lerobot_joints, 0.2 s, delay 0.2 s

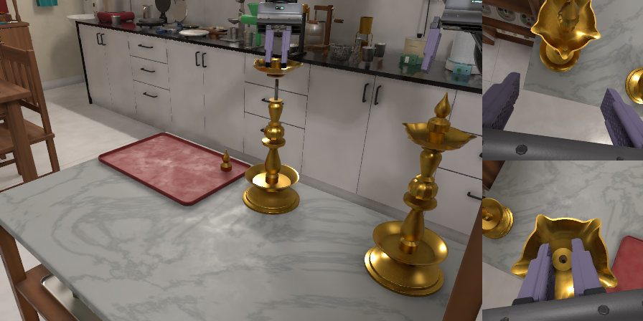R joints 81 23 -94 111 -60 -40 -46, 491 36 346, 51 32 -80, 53 -85 0, 23. L joints -2 23 2 134 50 -115 145, 414 370 368, 41 4 -91, 8 -100 -1, 94. Torso joints 618. Base. Camera 1177 525 524, -68 -58 -44, -65 76 1
{"right_j1.pos": 80.9, "right_j2.pos": 22.7, "right_j3.pos": -94.1, "right_j4.pos": 111.0, "right_j5.pos": -59.8, "right_j6.pos": -39.8, "right_j7.pos": -45.5, "right_grip.pos": 24, "left_j1.pos": -1.7, "left_j2.pos": 22.5, "left_j3.pos": 2.1, "left_j4.pos": 133.7, "left_j5.pos": 49.7, "left_j6.pos": -115.0, "left_j7.pos": 145.5, "left_grip.pos": 100, "t1.pos": 617.6, "forward.pos": 0.0, "left.pos": 0.0, "turn_left.pos": 0.0}

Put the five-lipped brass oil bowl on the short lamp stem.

{"right_j1.pos": 80.6, "right_j2.pos": 22.2, "right_j3.pos": -94.3, "right_j4.pos": 111.0, "right_j5.pos": -59.6, "right_j6.pos": -40.3, "right_j7.pos": -45.4, "right_grip.pos": 0, "left_j1.pos": -1.7, "left_j2.pos": 22.5, "left_j3.pos": 2.2, "left_j4.pos": 133.7, "left_j5.pos": 49.8, "left_j6.pos": -115.0, "left_j7.pos": 145.3, "left_grip.pos": 100, "t1.pos": 617.7, "forward.pos": 0.0, "left.pos": 0.1, "turn_left.pos": 0.0}
